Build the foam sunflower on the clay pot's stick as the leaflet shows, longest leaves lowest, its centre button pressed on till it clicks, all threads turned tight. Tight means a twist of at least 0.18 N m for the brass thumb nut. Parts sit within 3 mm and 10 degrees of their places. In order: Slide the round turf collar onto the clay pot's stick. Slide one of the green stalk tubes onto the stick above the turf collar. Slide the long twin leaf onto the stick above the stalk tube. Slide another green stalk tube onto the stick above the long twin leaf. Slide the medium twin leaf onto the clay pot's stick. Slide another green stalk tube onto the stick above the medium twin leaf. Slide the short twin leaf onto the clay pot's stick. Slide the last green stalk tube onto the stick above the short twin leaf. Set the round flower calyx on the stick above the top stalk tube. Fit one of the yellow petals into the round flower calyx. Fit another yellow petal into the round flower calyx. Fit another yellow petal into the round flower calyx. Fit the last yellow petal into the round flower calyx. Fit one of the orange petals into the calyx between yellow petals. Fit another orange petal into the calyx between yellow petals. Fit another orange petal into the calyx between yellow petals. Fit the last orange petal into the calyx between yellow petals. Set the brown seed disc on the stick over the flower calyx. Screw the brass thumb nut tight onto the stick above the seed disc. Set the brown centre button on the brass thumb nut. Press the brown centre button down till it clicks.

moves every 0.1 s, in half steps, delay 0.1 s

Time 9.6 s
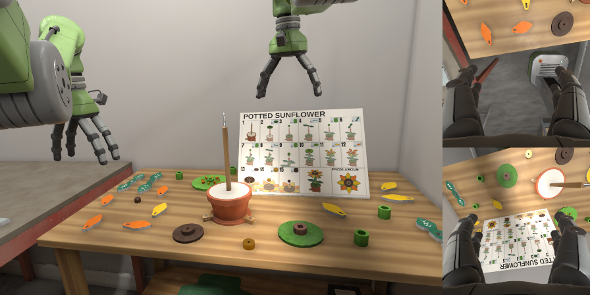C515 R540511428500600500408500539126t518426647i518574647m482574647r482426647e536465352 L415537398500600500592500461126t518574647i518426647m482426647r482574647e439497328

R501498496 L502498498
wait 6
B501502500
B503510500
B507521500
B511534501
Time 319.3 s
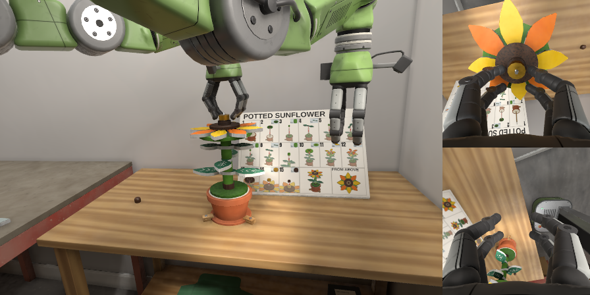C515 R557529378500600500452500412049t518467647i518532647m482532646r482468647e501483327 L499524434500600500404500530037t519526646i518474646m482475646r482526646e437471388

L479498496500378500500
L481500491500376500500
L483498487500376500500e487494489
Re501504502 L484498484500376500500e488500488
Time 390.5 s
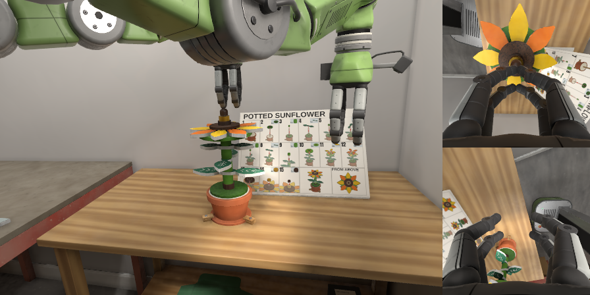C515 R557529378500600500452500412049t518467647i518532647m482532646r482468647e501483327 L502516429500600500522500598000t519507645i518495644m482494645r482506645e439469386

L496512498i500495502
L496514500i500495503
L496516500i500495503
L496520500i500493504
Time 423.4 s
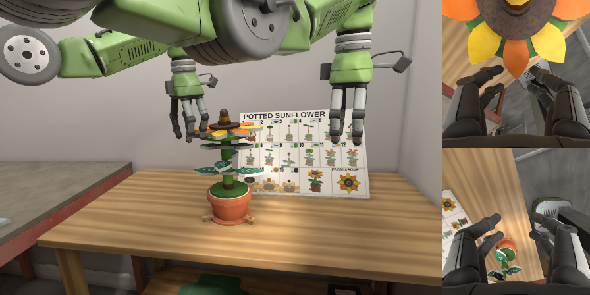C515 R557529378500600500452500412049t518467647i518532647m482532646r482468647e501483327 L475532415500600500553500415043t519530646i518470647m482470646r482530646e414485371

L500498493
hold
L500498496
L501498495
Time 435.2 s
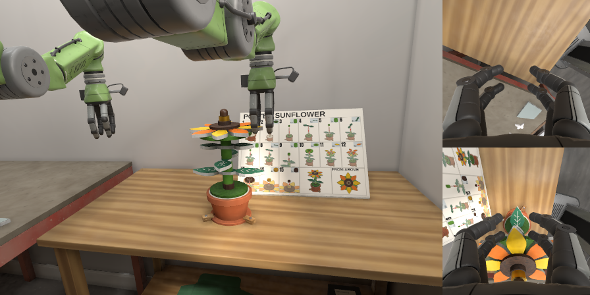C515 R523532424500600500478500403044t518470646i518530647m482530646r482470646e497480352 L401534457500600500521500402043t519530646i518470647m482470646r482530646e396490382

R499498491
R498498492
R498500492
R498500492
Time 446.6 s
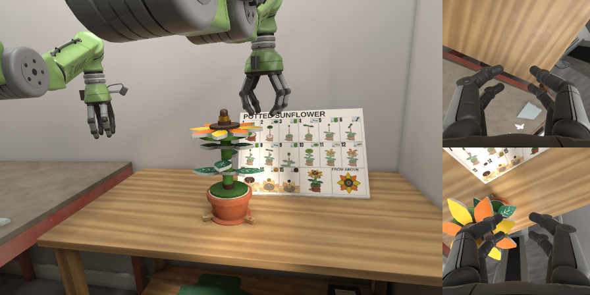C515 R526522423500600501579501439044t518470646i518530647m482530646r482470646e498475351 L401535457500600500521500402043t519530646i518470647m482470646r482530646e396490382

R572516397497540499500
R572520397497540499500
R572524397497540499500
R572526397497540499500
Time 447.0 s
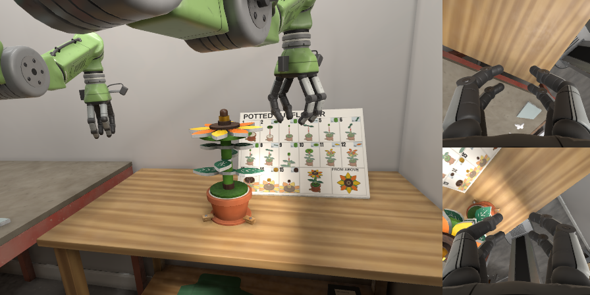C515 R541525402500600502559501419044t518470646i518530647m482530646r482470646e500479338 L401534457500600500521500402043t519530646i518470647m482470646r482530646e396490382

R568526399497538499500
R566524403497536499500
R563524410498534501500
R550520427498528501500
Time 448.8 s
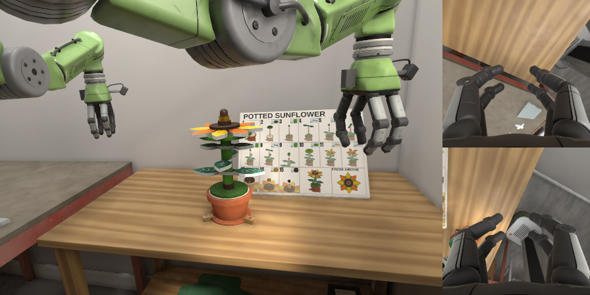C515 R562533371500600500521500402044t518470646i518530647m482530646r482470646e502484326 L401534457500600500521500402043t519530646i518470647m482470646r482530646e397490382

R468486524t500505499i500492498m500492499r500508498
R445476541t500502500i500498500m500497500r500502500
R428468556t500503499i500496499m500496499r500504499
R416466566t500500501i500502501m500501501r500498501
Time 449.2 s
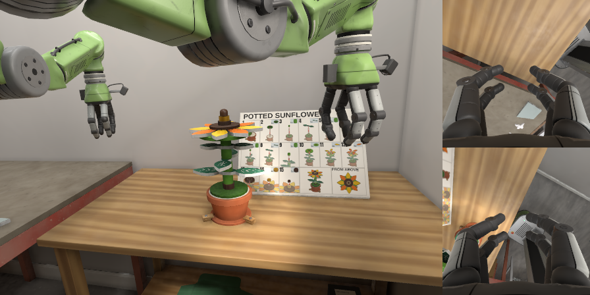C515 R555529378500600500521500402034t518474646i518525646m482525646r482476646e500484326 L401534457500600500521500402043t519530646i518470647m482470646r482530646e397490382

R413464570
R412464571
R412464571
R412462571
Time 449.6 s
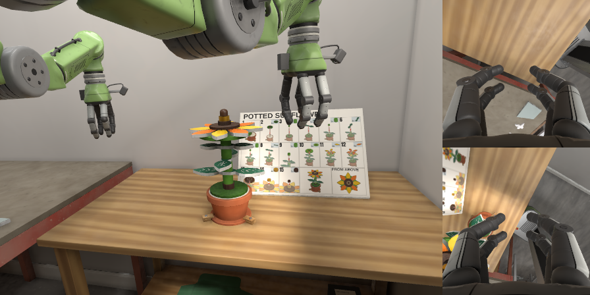C515 R537522392500600499522499402036t518474647i518526647m482526647r482474646e496481330 L401534457500600500521500402043t519530646i518470647m482470646r482530646e397490382

R413462570
R412464571
R412466571
R412472571
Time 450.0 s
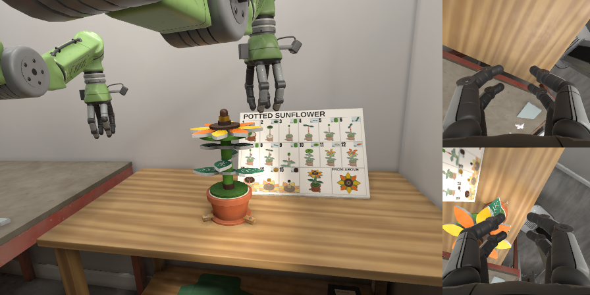C515 R519515407500600499521499402036t518474647i518526647m482526647r482474646e493477338 L401534457500600500521500402043t519530646i518470647m482470646r482530646e397490382

R412480571
R412490568
R421500563503500501500e478486545
R438506548e480482533
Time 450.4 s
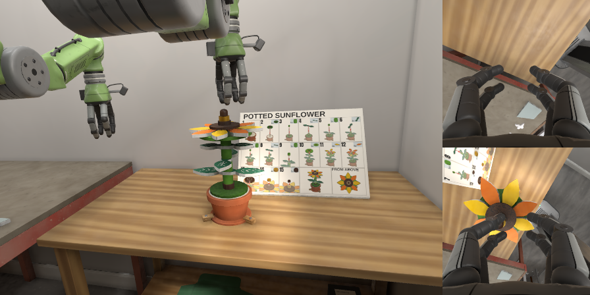C515 R500512422500600499521499402036t518474647i518526647m482526647r482474646e489474349 L401534457500600500521500402043t519530646i518470647m482470646r482530646e397490382

R456506533e487486521
R479506515e493498511
Re499502503
hold
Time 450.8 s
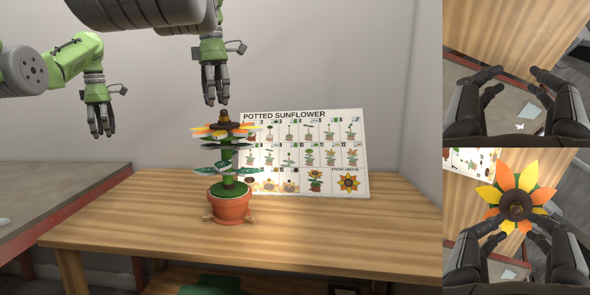C515 R492513429500600500521500402036t518474647i518526647m482526647r482474646e486471354 L401535457500600500521500402043t519530646i518470647m482470646r482530646e396489382

hold
hold
R501498497
R501504497
R501514497
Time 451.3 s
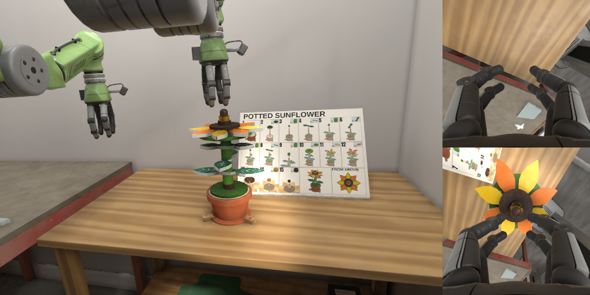C515 R493513429500600500521500402036t518474647i518526647m482526647r482474646e486471354 L401534457500600500521500402043t519530646i518470647m482470646r482530646e396489382

R502524496
R502526496
R500524496
R500520496
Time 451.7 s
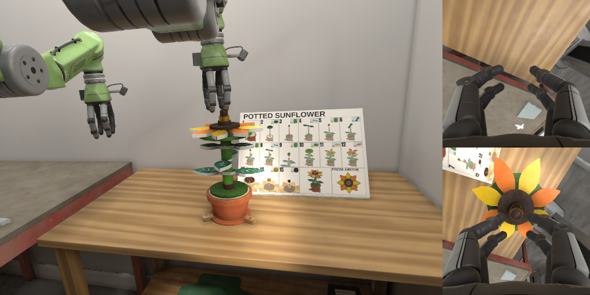C515 R493517429500600500521500402036t518474647i518526647m482526647r482474646e486474354 L401534457500600500521500402043t519530646i518470647m482470646r482530646e396489382

R500514496500502500500
R501506497
hold
hold
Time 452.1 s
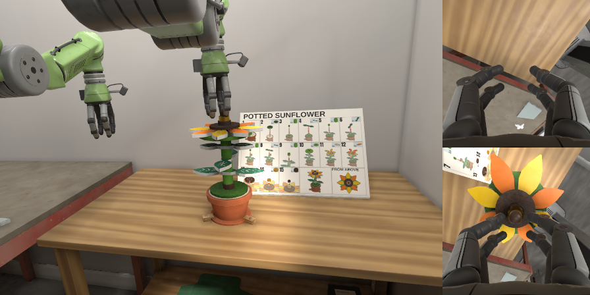C515 R493521428500600500521500402036t518474647i518526647m482526647r482474646e486476353 L401534457500600500521500402043t519530646i518470647m482470646r482530646e396489382

hold
hold
hold
R502498496
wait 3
Rt500506500i500494500m500494500r500505500
Rt500512500i500489500m500489500r500511500
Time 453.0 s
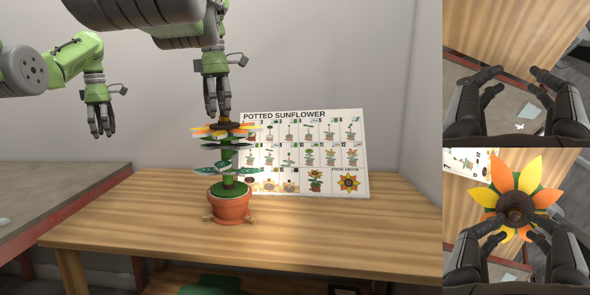C515 R493521428500600500521500402036t518474647i518526647m482526647r482474646e486476353 L401534457500600500521500402043t519530646i518470647m482470646r482530646e396489382

Rt500512500i500488500m500488500r500512500
Rt500506500i500495500m500494500r500507500
Rt500500499i500499500m500495500r500505500
Rt500509496i500489496m500491496r500508497
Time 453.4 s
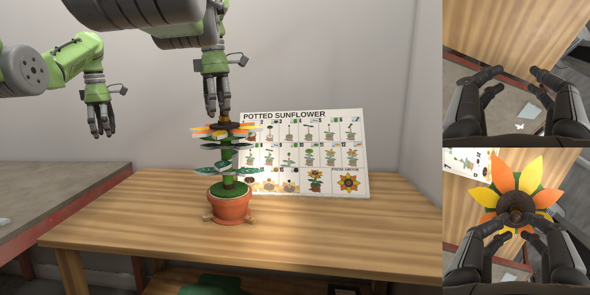C515 R493520429500600500521500402019t518483648i518518647m482515647r482485647e486476353 L401534457500600500521500402043t519530646i518470647m482470646r482530646e396489382

Rt500521490i500472487m500475487r500524488
Rt500532483i500460476m500465477r500535477
Rt500535480i500457471m500468477r500532476
Rt500533481m500470479r500531478
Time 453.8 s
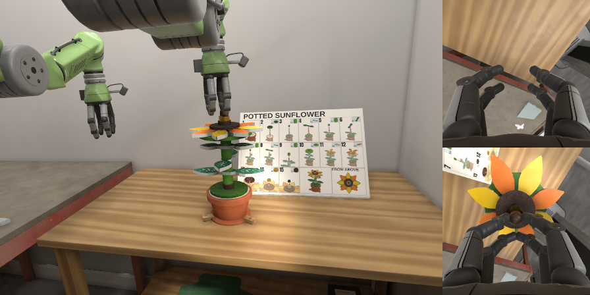C515 R493521429500600500521500402015t518484647i518515646m482504642r482495642e486476353 L401534457500600500521500402043t519530646i518470647m482470646r482530646e396489382

Rt500532482i500459473m500471480r500530480
Rt500531483i500460474m500472481r500529481
Rt500530483i500460475m500473482r500528482
R499494494t500530484i500461476r500527482
Rm500474483
R500492496t499530484i500462476r500527483
Rt499529484r500526483
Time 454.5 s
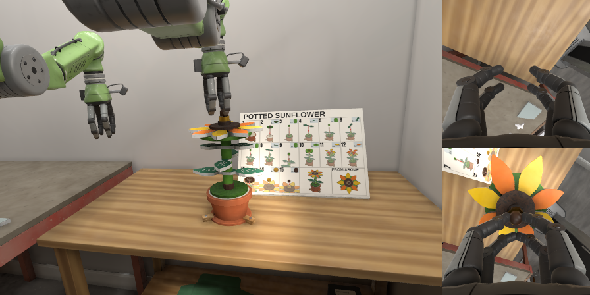C515 R493521429500600500521500402015t519485647i518515646m482504642r482495642e486476353 L401535457500600500521500402043t519530646i518470647m482470646r482530646e396489382

hold
Rt500529485i500462477m500475484
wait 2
R499494494t500516494i500479491m500486493r500514493
R499498494t499500500i500499500m500499500r500501500
Rt500499500i500501500m500501500r500499500
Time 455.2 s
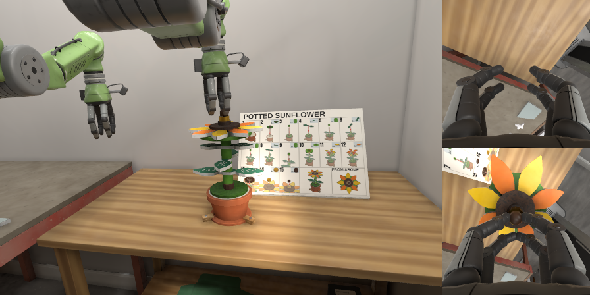C515 R493521428500600500521500402016t519484647i518515647m482505642r482494643e486475353 L401535457500600500521500402043t519530646i518470647m482470646r482530646e396489382

Ri500502500m500501500r500499500
Rt500500499m500501499r500499499
R500500500500498500500t500499499i500503500m500502500r500498500
Rt500494499i500507500m500511502r500489502
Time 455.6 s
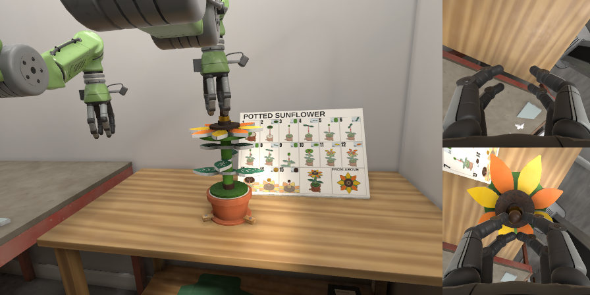C515 R493520428500600500521500402021t519480647i518517647m482507643r482492643e486476353 L401534457500600500521500402043t519530646i518470647m482470646r482530646e396489382

R501496497500500500500t500493499m500514503r500487503
R501478495t500497500m500513503r500488503
R505462492m500508502
R523458480r500496501
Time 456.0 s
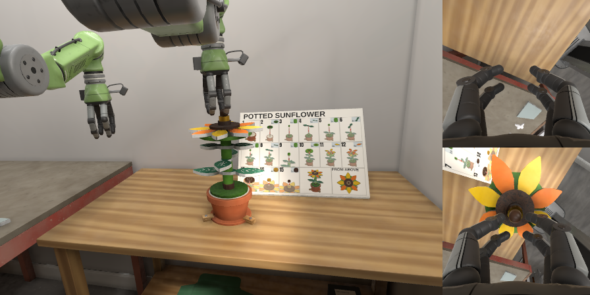C515 R493518428500600500521500402033t519475647i518524647m482520646r482479646e486475353 L401534457500600500521500402043t519530646i518470647m482470646r482530646e396489382

R545470462m500503501
R567492444
R581512432r500499500e523524452 Le501498502
R586522426
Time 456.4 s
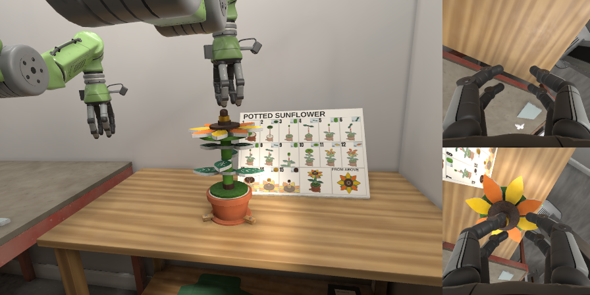C515 R503514420500600500521500402032t519476647i518524647m482524647r482477647e489472348 L401534457500600500521500402043t519530646i518470647m482470646r482530646e396489382

R589524427
R587524428
R585526427
R586526429
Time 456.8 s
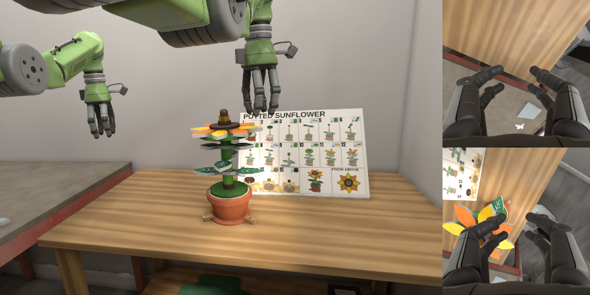C515 R521519406499600501521501402032t519476647i518524647m482524647r482476647e493477338 L401534457500600500521500402043t519530646i518470647m482470646r482530646e396489382

R587526428
R587524428
R585524427
R585524427
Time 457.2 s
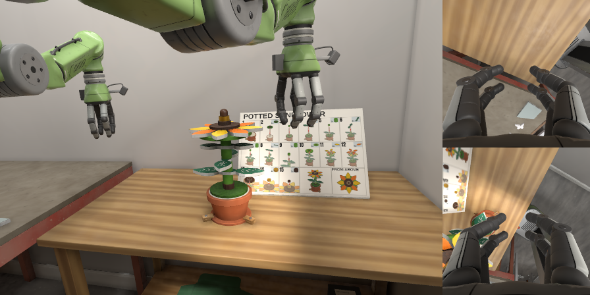C515 R539524391499600500521500402032t519476647i518524647m482524647r482476647e495479330 L401534457500600500521500402043t519530646i518470647m482470646r482530646e396489382

R586526429
R581524432
R573520439
R556514453
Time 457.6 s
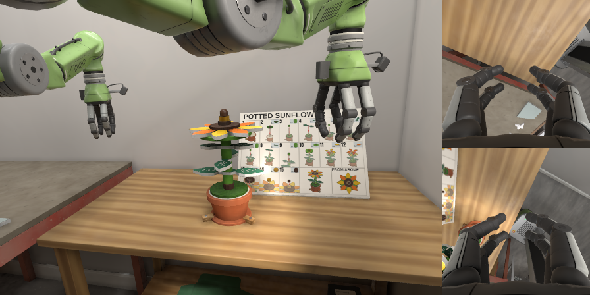C515 R556529377499600500521500402032t519476647i518524647m482524647r482476647e499481327 L401534457500600500521500402043t519530646i518470647m482470646r482530646e396489382

R538510466
R519504482
hold
hold
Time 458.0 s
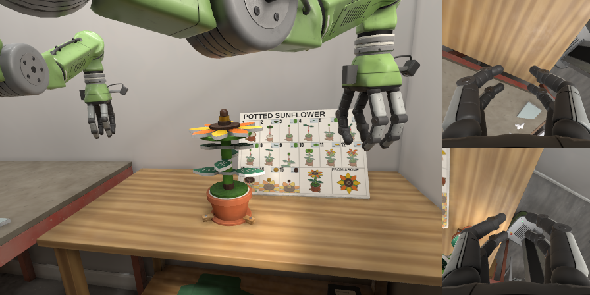C515 R563531371500600500521500402032t519476647i518524647m482524647r482476647e502481326 L401534457500600500521500402043t519530646i518470647m482470646r482530646e396489382

hold
hold
hold
R497500499
hold
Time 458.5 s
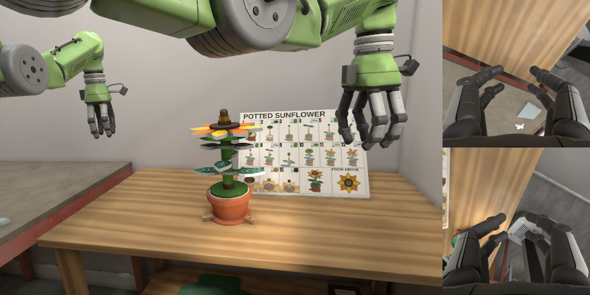C515 R563531372500600500521500402032t519476647i518524647m482524647r482476647e502481326 L401534457500600500521500402043t519530646i518470647m482470646r482530646e396489382

hold
hold
hold
hold
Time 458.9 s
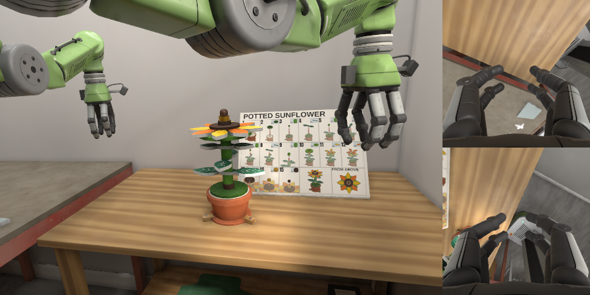C515 R563531372500600500521500402032t519476647i518524647m482524647r482476647e502481326 L401534457500600500521500402043t519530646i518470647m482470646r482530646e396489382

hold
hold
hold
hold
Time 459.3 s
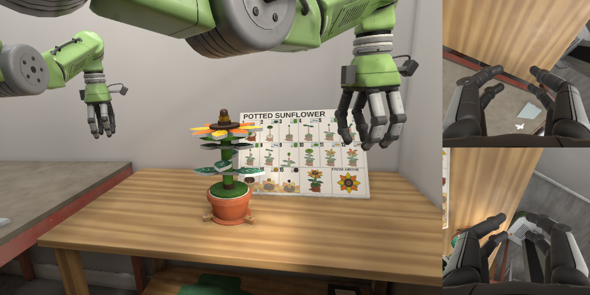C515 R563531372500600500521500402032t519476647i518524647m482524647r482476647e502481326 L401534457500600500521500402043t519530646i518470647m482470646r482530646e396489382

done
